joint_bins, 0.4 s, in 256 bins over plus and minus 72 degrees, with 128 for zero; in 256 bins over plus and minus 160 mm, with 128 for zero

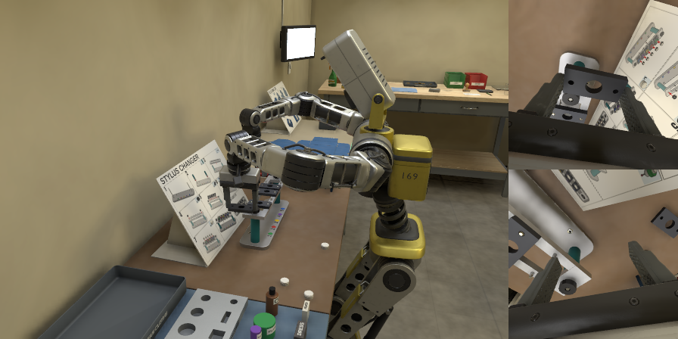R joints 103 23 -99 86 102 -94 -2, 466 -97 150, -5 -10 -99, 90 -45 0, 89. L joints 121 60 -115 110 -69 80 137, 411 243 167, 1 -16 -99, 100 4 0, 73. Torso joints 403. Base. Camera 63 1332 707, 26 -90 -35, -96 -27 0

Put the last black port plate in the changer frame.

123 132 125 110 125 133 133 206 126 104 133 133 132 118 153 146 128 128 128 128
